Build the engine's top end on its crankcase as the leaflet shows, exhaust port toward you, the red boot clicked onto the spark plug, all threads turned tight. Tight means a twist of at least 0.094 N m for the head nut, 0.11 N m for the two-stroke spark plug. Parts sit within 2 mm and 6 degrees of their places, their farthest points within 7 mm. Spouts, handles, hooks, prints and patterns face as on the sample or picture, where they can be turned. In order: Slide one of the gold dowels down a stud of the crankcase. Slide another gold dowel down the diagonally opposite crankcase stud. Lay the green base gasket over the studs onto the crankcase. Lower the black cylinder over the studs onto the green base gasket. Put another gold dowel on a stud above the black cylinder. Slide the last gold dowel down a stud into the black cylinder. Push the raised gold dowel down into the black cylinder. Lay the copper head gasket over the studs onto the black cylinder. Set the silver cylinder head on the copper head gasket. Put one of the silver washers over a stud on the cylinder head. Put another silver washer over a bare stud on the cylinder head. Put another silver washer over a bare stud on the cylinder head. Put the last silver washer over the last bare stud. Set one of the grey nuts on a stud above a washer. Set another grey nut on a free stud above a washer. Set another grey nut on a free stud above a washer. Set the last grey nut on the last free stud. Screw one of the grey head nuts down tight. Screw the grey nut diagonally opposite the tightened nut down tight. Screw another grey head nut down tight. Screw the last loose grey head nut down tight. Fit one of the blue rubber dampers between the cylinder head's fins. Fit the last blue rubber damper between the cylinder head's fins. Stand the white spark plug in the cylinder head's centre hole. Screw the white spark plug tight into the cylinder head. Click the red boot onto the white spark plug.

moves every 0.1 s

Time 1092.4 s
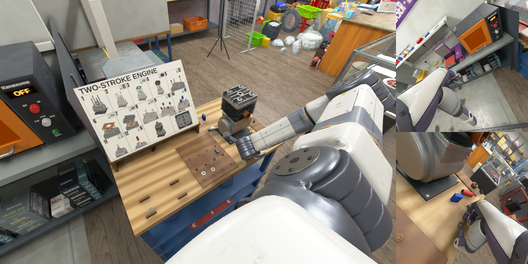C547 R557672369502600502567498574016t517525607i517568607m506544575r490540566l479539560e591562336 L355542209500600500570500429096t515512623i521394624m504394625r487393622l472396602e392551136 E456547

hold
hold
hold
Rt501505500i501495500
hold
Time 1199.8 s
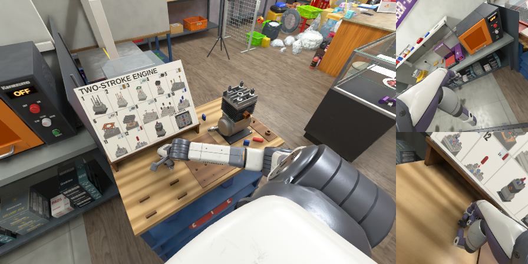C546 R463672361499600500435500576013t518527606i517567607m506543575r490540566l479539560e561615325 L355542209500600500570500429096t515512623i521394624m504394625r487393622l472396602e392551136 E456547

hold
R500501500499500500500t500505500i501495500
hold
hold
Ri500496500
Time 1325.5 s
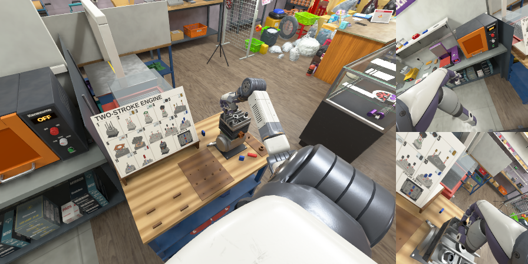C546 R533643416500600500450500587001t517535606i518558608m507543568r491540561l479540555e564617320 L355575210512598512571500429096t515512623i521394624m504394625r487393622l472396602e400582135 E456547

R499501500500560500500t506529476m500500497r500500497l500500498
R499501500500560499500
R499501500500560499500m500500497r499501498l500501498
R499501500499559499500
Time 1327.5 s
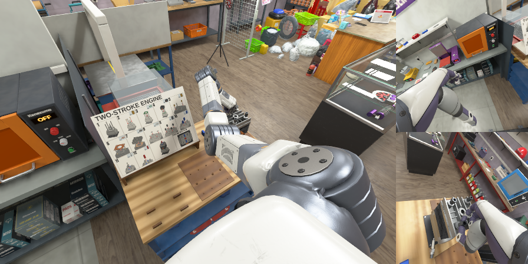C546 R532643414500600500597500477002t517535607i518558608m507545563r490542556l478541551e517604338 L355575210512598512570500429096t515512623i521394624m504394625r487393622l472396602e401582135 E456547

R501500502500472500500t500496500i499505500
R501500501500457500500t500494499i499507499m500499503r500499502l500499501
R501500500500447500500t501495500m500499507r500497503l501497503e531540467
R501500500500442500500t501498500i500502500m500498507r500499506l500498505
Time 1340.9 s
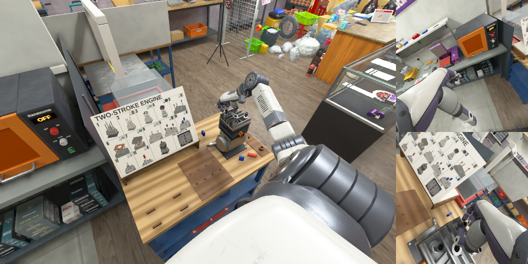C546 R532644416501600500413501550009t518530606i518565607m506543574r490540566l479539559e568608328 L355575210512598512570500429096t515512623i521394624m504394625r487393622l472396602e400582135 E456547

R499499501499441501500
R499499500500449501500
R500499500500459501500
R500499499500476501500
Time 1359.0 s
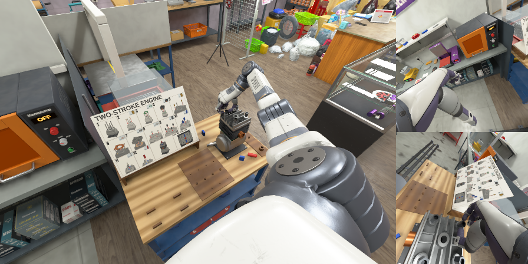C547 R532643416500600500403500474010t517529606i518565608m506544574r490540566l479539560e557589346 L355575210512598512570500429096t515512623i521394624m504394625r487393622l472396602e401582135 E456547

hold
hold
Rt500505500i500495500
R499500500500501500500
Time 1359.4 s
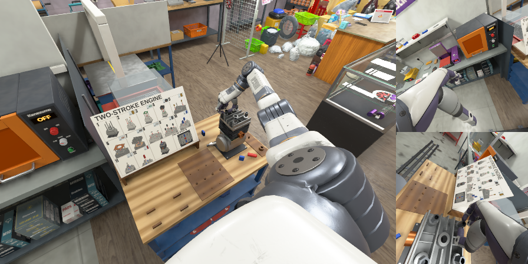C547 R532643416500600500403500475007t517531607i518563608m506544574r490540566l479539560e557589346 L355575210512598512570500429096t515512623i521394624m504394625r487393622l472396602e400582135 E456547

R500500500500502500500i500495500
R500500500500504500500t501499500i501495500
R500500500500515500500t501497500i501495500
R500500500500528500500t501503498i501495497
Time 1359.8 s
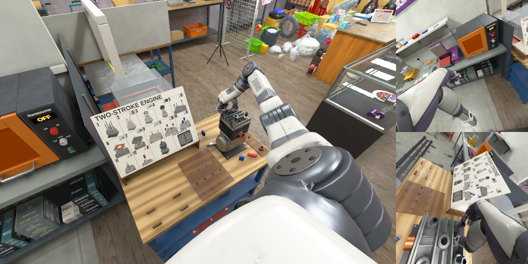C547 R532643416500600500401500487005t518530607i519558609m506544574r490540566l479539560e559591344 L355575210512598512570500429096t515512623i521394624m504394625r487393622l472396602e401582135 E456547

R502500500500543500500t502516492i503487491m500500498r500500498l500500498
R503500500500552500500t504527483i505479483m500500497r500500497e533535458
R502500499500558500500t505531477i507475478m500500497l501500497
R501499499501560500500t506530478m500500497r500500497e517532459
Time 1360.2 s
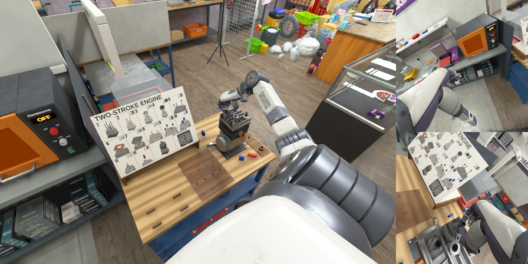C547 R532643416501600499415501552001t516534606i519557607m506544571r490540563l479539557e571604330 L355575210512598512571500429096t515512623i521394624m504394625r487393622l472396602e400582135 E456547

R501499498501560500500t506531476i507472477m500500497r500500497l501501497
R500500498501560500500m500500497r500500497e493528473
R499500499500560500500i507472476m500500497r500500497l500500498
R499500499500560500500i507471475m500500497r500500497l500500498
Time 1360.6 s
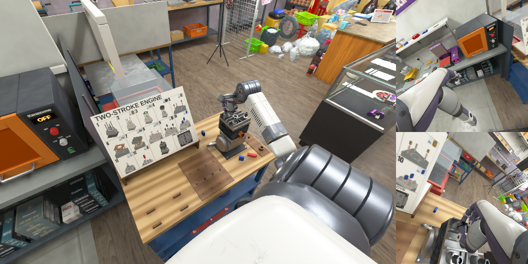C546 R533643415500600499476501597001t516535606i518558608m506544567r491540559l479540554e570614319 L355575210512598512570500429096t515512623i521394624m504394625r487393622l472396602e400582135 E456547

R499500499500560499500
R498500500500560499500m500500497r499501498l500501498
R498500500499561499500
R498500500499561499500
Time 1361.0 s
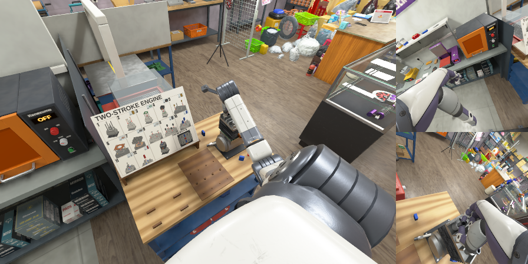C546 R533643415499600500552500585001t516535606i519558608m506544564r490541557l478541552e554621320 L355575210512598512570500429096t515512623i521394624m504394625r487393622l472396602e400582136 E456547

R498500501499561499500m500501499r500501499l500501499
R498500501499560499500
R498500502499560499500
R498500502499559500500r500502499
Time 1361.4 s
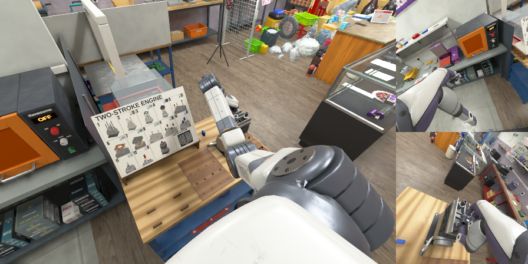C546 R533644414500600500597500523001t516535606i519558608m506545563r490541556l478542551e534616329 L355575210512598512570500429096t515512623i521394624m504394625r487393622l472396602e401582136 E456547

R498500502499551500500
R498499502499541500500
R499499502499524499500
R500499502499511500500
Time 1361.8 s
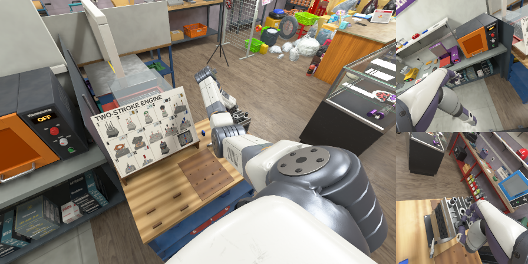C546 R532644414501600500597499476001t516536606i519558608m506545563r490543556l478542551e522605338 L355575210512598512570500429096t515512623i521394624m504394625r487393622l472396602e401582135 E456547

hold
hold
R501499502500499500500t505524483i505476483
R501499502500496500500t502509495i502491495
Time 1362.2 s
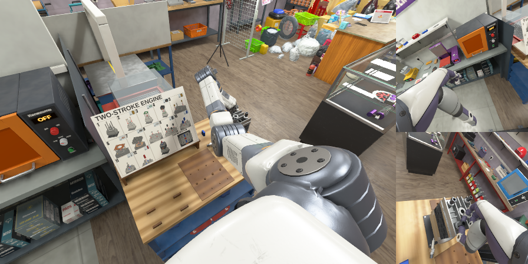C546 R532643414501600500597499476001t516535607i519558608m506545563r490543556l478542551e522604339 L355575210512598512570500429096t515512623i521394624m504394625r487393622l472396602e401582135 E456547

R501499502500485500500t500499500i500501500
R501500503500471501500t500497500i499503500
R502500502499455501500t500495500i499505500e531533475
R502500501499444500500t501493501i499506500m500499505r500498504l501498502
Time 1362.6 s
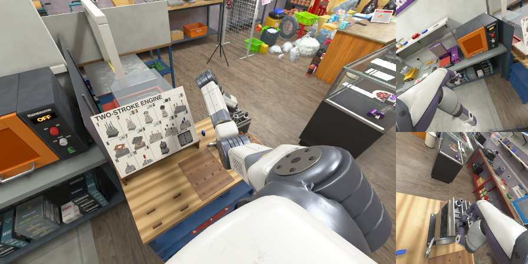C547 R533643414500600500599500517007t516531607i518562608m506545563r490543556l478542551e527611333 L355575210512598512570500429096t515512623i521394624m504394625r487393622l472396602e401582135 E456547

R501499500500439500500t501495500m500498507r500499504l501497503
R500499500500438500500t501498499i499502499m500499507r500498507l500498505e554521471
R500499501500437500500t501501499m500500506
R500500502500437500500i500499500m500501504r500500503l500500503
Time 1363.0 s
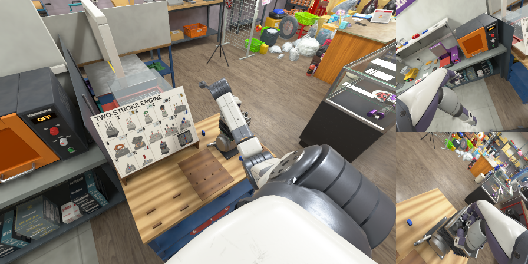C546 R533643415501600499563500578012t517528606i517565608m506543571r490540563l478539556e547621322 L355575210512598512570500429096t515512623i521394624m504394625r487393622l472396602e401582135 E456547

R500501502500438501500t500502500m500500502r500500502
R500500502500438501500m500500502r500500502l501500502
R500500502500437501500t500501500
R500499502500437501500r500500502l500500502
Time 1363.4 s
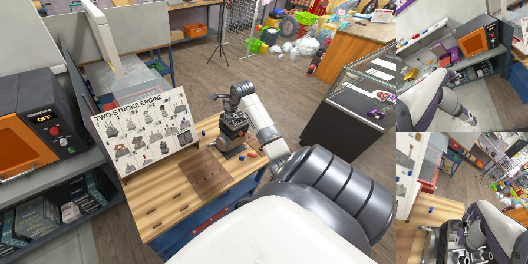C546 R532644415501600499476501597009t517529606i517565608m506543574r490541565l479539559e566617318 L355575210512598512570500429096t515512623i521394624m504394625r487393622l472396602e400582135 E456547

R500499502500437501500l500500501
R500499502500439501500e514471524
R500500502500447502500
R499500502500458502500
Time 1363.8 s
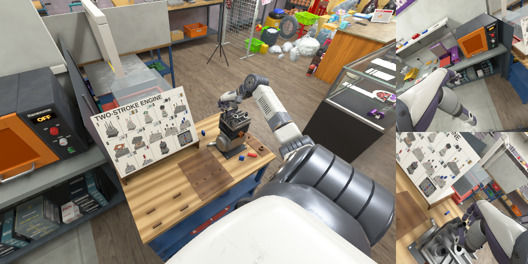C547 R532643416501600500416501555009t517530606i517565608m506543574r490541566l479539559e574606326 L355575210512598512570500429096t515512623i521394624m504394625r487393622l472396602e400582135 E456547

R499499501500475501500
R500499500500489500500
hold
hold
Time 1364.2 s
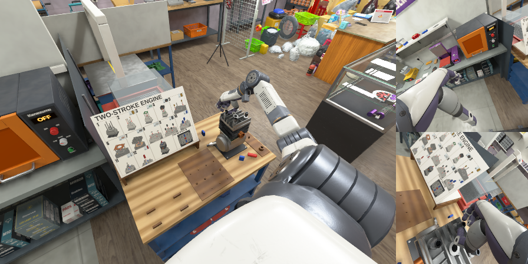C546 R532643416500600500409500541009t517530606i517565608m506543574r490541566l479539559e572603330 L355575210512598512570500429096t515512623i521394624m504394625r487393622l472396602e400582135 E456547

hold
Rt500505500i501495500
R500501501500501500500
R500500500500502500500i501495500
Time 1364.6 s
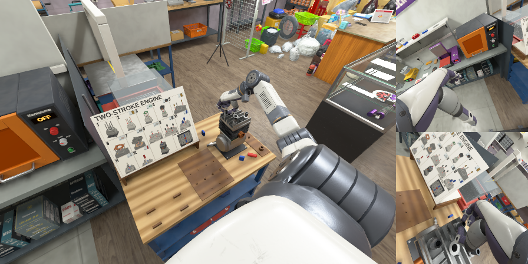C547 R532643416500600500409500541004t517533607i518561608m506543574r490541566l479539559e572603330 L355575210512598512570500429096t515512623i521394624m504394625r487393622l472396602e400582135 E456547

R500500500500505500500t500497500i500495500
R500500500500520500500t500497500i500495500
R500501500500537500500t501504498i501495497m500500499r500500499
R501501499500548500500t502518491i503485489m500500497r500500497l500501498
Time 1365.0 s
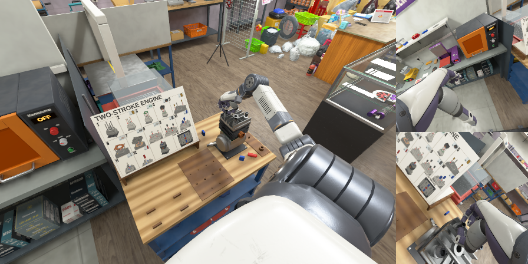C547 R532643416501600500426501568003t517532606i519557608m506543574r490541566l479539559e574606326 L355575210512598512570500429096t515512623i521394624m504394625r487393622l472396602e401582135 E456547

R502499498500549500500t504527483i506477481l501500497e497522478
R501499499500540500500t505530478i507473476m500500497r500500497l501500497
R499499499500529500500i506473475m500500497r500500497l501501498
R498499499500522500500t503531476i508471474m500500497l501500498
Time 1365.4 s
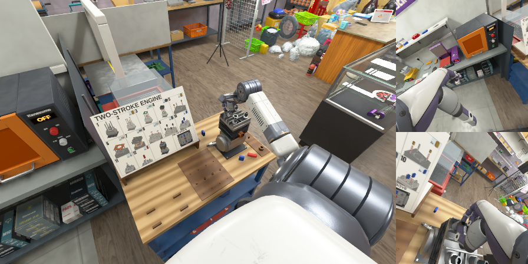C546 R533643415500600500467500594001t520535606i518558608m506543570r490541562l479540556e572613319 L355575210512598512571500429096t515512623i521394624m504394625r487393622l472396602e400582135 E456547

R498499499500519500500m500500497r500500497l500500498
R498499500500519500500i508470473m500500497l500500498
R498500500500519500500t503529476m500500497r500500497l500500498
R498500501499519500500
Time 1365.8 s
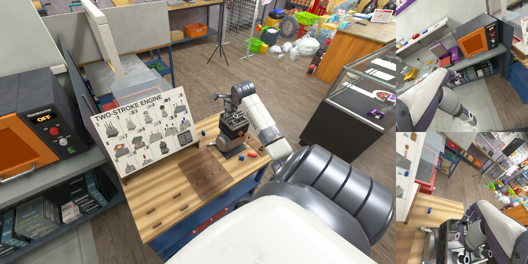C546 R533643415500600501492499600000t519535606i518558608m506543566r491540559l479540553e568616318 L355575210512598512570500429096t515512623i521394624m504394625r487393622l472396602e400582135 E456547

R498500501499518500500m500500497r499501498l500501498
R498500501499518500500
R498500501499519500500
R498500501499519500500m500502499r500501499l500501499
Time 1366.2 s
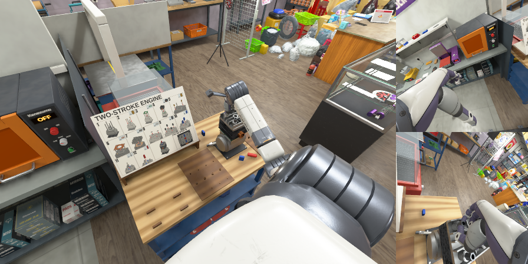C546 R533643415500600500517500599000t519536607i518558608m506543563r490541557l479541552e563619318 L355575210512598512570500429096t515512623i521394624m504394625r487393622l472396602e400582135 E456547

R498500501499519500500
R498500501499519500500
R498500501499519500500t502529476i508469472r500501499
R498500502499519499500
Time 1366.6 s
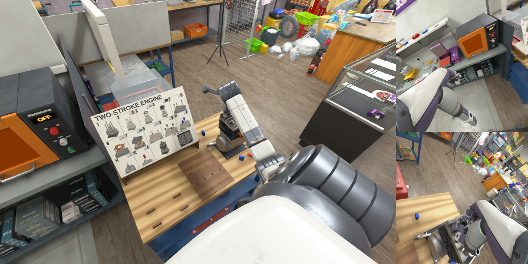C546 R533643415500600500541500591001t519536607i518559609m506545563r490542556l478541551e557620319 L355575210512598512570500429096t515512623i521394624m504394625r487393622l472396602e400582135 E456547

R498500502499519500500
R498500502499519500500
R498500502499519500500
R498500502499519500500
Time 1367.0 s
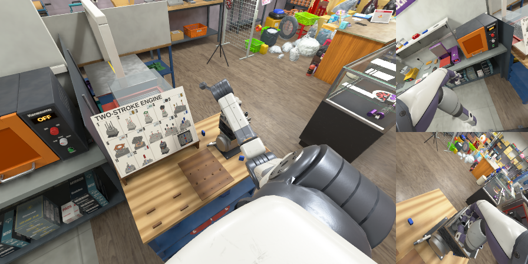C546 R533643415500600500563499578001t519536607i518559609m506545563r490543556l478542551e550621322 L355575210512598512570500429096t515512623i521394624m504394625r487393622l472396602e400582136 E456547

R498500502499519500500
R499500502499519500500
R499500502499519500500
R499500502499519500500
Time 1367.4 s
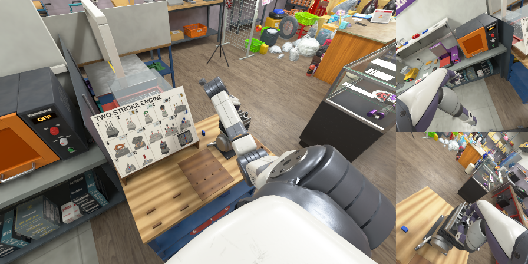C546 R533643414501600500580499560001t519536607i518559609m506545563r490543556l478542551e543620325 L355575210512598512570500429096t515512623i521394624m504394625r487393622l472396602e401582136 E456547

R499500502499519501500
R499500502499518501500
R499500502500519501500
R499500502499519500500
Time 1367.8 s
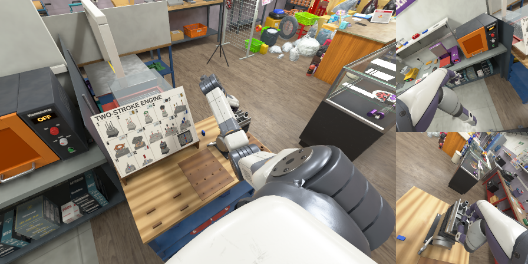C546 R533643414500600501592499538001t519536607i518559609m506545563r490543556l478542551e536617328 L355575210512598512570500429096t515512623i521394624m504394625r487393622l472396602e400582136 E456547

R499500502499519500500
R499500502499519500500
R499500502500519501500
R500500502499519501500
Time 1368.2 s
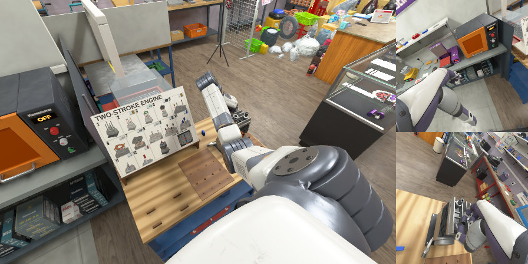C546 R532643414501600501599499514001t519536606i518559609m506545563r490543556l478542551e530614332 L355575210512598512570500429096t515512623i521394624m504394625r487393622l472396602e401582136 E456547

R500500502499519501500
R500500502499519501500
R500500502500519501500
R500500502500519501500
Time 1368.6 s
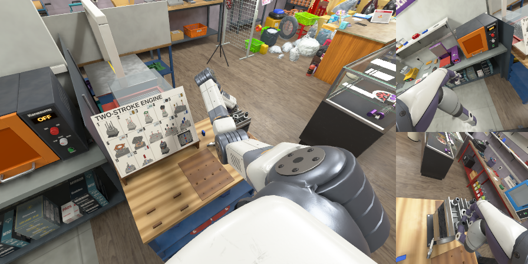C546 R532643414501600500599499489001t519536606i518559609m506545563r490543556l478542551e525608336 L355575210512598512570500429096t515512623i521394624m504394625r487393622l472396602e401582136 E456547

R500500502499518501500
R500499502499512501500
hold
hold
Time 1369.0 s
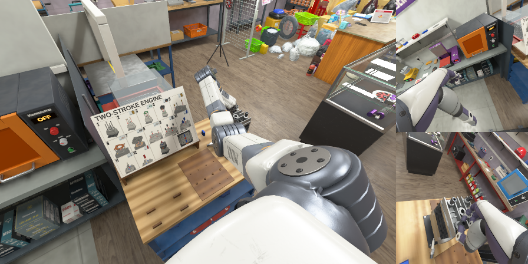C546 R532643414501600500597499475001t518536606i518559609m506545563r490543556l478542551e522604339 L355575210512598512570500429096t515512623i521394624m504394625r487393622l472396602e401582135 E456547

hold
R500500500500500500500
hold
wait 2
R501500501500499501500t501519487i505478485
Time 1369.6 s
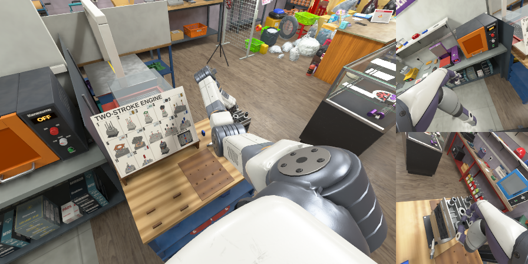C547 R532643414501600500597499475001t519536606i518559609m506545563r490543556l478542551e522604339 L355575210512598512570500429096t515512623i521394624m504394625r487393622l472396602e401582135 E456547

R501500502500496501500t500504498i501495498
R501500502500485501500t500498500i500502500
R502500502500472501500t500496500i499504500
R502500501499457501500t500493500i499507500m500499502r500499501l500499501
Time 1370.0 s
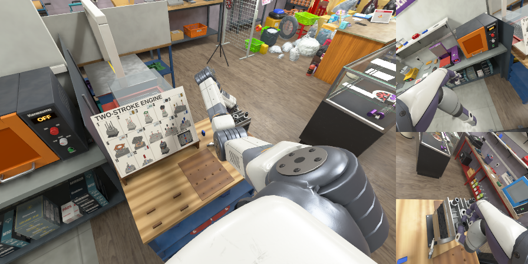C547 R532643414501600500600499492004t518533607i518561609m506545563r490543556l478542551e525608336 L355575210512598512570500429096t515512623i521394624m504394625r487393622l472396602e401582135 E456547

R502500501500447501500t500494500i500505499m500499505r500497503l501498503
R501500500500440500500t500497500i500502499m500500506r500498506l501498505
R501500500500439500500t499500500m500500506e553523470
R501500501500439500500m500500506r500500503
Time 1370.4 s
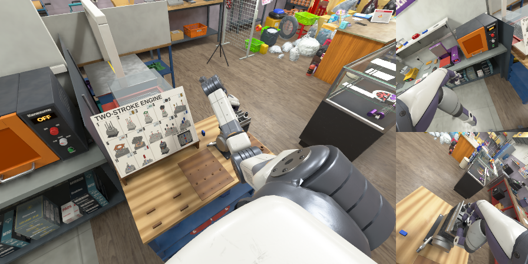C546 R533643415500600500585500553011t518528607i518565608m506544568r490540561l479539555e541619325 L355575210512598512570500429096t515512623i521394624m504394625r487393622l472396602e400582135 E456547

R501500502500439501500m500499505r500500502l500500502
R500500502500439501500r500500502
R500499502500441501500r500500502l500500502
R500499501500448501500r500500502l500500502e544485496
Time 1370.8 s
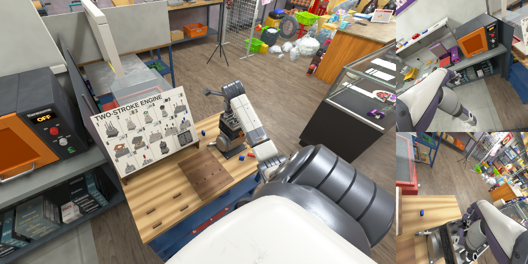C547 R532643415501600499511501599010t517529607i518565608m506543574r490540564l479539558e561619318 L355575210512598512570500429096t515512623i521394624m504394625r487393622l472396602e400582135 E456547

R501500501500459501500r500500502
R501500501500476501500
hold
hold
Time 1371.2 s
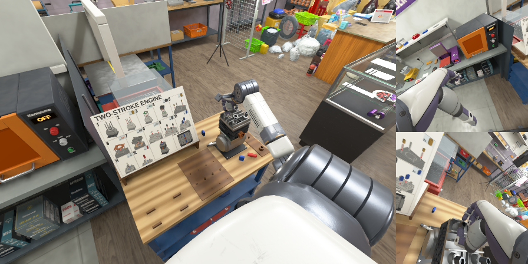C547 R532643415501600500472501596010t517529607i518565608m506543574r490540566l478539559e569615319 L355575210512598512570500429096t515512623i521394624m504394625r487393622l472396602e400582135 E456547

hold
hold
R500500500500501501500t500505500i500495500
hold
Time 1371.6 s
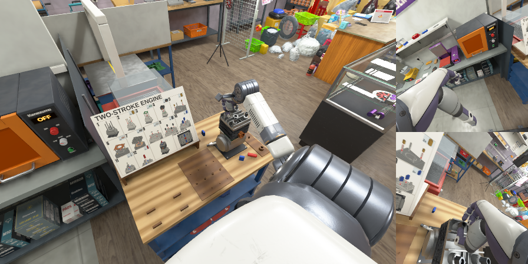C546 R533643415500600500473500596009t517530607i518564608m506543574r490540566l478539559e569615319 L355575210512598512570500429096t515512623i521394624m504394625r487393622l472396602e400582135 E456547

R500501500500502500500i501495500
R500500500500504500500t500497500i501495500
R500500500500512500500i501495500
R500500500500521500500i500495500
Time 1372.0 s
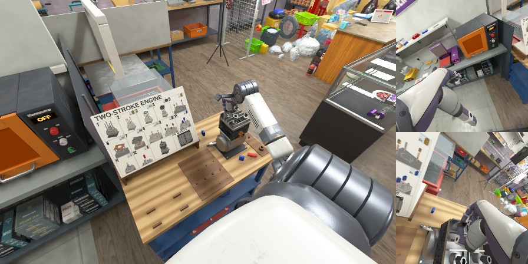C546 R533643415500600500477500597005t517531607i519559608m506543574r490540566l478539559e568616318 L355575210512598512570500429096t515512623i521394624m504394625r487393622l472396602e400582135 E456547

R500501500500527500500t501512494i502489493m500500499r500500499l501500499
R500500499500528499500t503525486i505480484m500500497r500500497l501500498
R500500498500528499500t505532478i507474474l501500497
R499500498500529500500t504530478m500500497r500500497
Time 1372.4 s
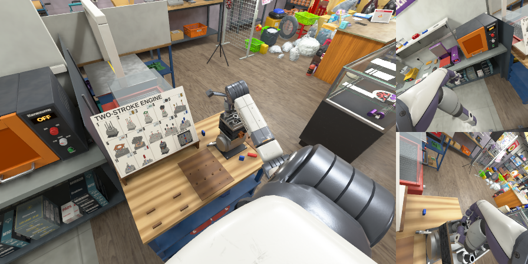C547 R533643415500600500515500599002t519533606i518557608m506543571r490540563l479539557e561620318 L355575210512598512570500429096t515512623i521394624m504394625r487393622l472396602e400582135 E456547

R498500499500529500500t503531477i508471473m500500497r500500497l501500498
R498500500500528500500m500500497r500500497l500500498
R499500501500528500500m500500497r500500497l500500498
R499500501499528500500
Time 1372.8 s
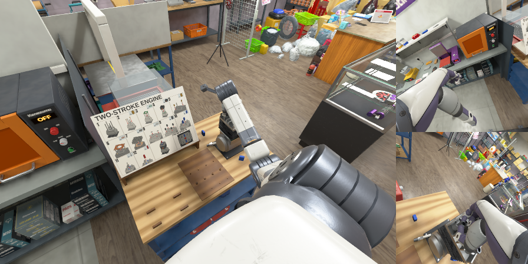C546 R533643415500600500546500589001t519535606i518559609m506544568r490540560l479539555e551621320 L355575210512598512570500429096t515512623i521394624m504394625r487393622l472396602e400582136 E456547

R499500501499529500500i508469472m500500497r500501497l500501498
R499500501499529500500
R499500501500529500500m500500497l500501498
R499500501500528500500m500501498r499501499l500501499
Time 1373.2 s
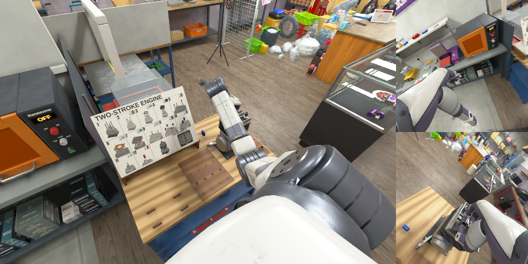C546 R533643414500600500579500561001t519536606i518559609m507544565r491541557l479540552e541620324 L355575210512598512570500429096t515512623i521394624m504394625r487393622l472396602e400582135 E456547

R499500501500528500500
R499500501499527500500
R499500501499522500500t503528477i508469471m500501499r500502499l500501499
R500500500500499500500
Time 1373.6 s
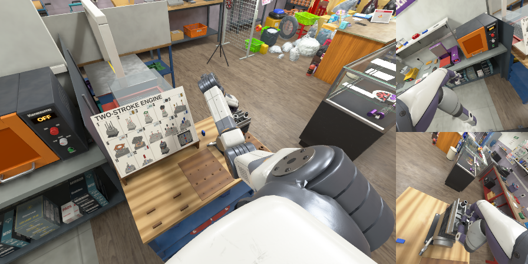C546 R532643414501600500595499531001t518536606i518559609m506545563r490542556l478541551e532616329 L355575210512598512570500429096t515512623i521394624m504394625r487393622l472396602e401582135 E456547

hold
R501500500
hold
hold
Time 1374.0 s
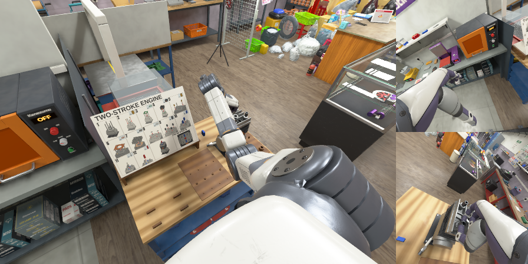C546 R532643414501600500592499539001t519536606i518559609m506545563r490543556l478542551e534617327 L355575210512598512570500429096t515512623i521394624m504394625r487393622l472396602e400582135 E456547

R500500501500514501500
R500500500500526501500
R500500500500523500500
hold
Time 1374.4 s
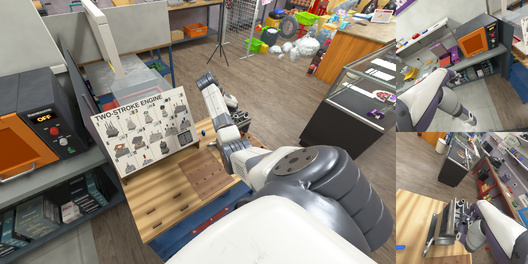C547 R532643414501600501598499517001t517536606i518560609m506545563r490543556l478542551e529614331 L355575210512598512571500429096t515512623i521394624m504394625r487393622l472396602e401582135 E456547

R501500500500503500500
hold
hold
R501500500500507501500
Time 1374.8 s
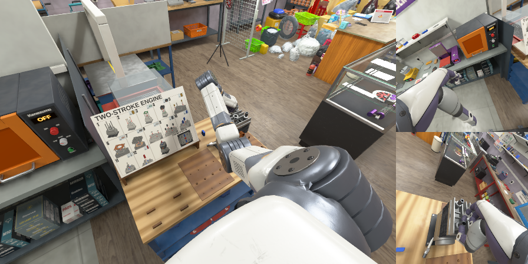C546 R532643414501600501599499515001t517536606i518560609m506545563r490543556l478542551e528613331 L355575210512598512570500429096t515512623i521394624m504394625r487393622l472396602e401582135 E456547

R501500499500513501500
R501500499500512501500
hold
R501500499
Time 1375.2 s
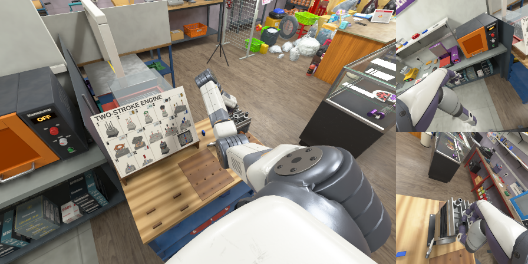C547 R532643414501600501600499503001t516536606i518560609m506545563r490543556l478542551e526611333 L355575210512598512570500429096t515512623i521394624m504394625r487393622l472396602e401582135 E456547

hold
hold
R501501499499507500500
R501501499499513500500
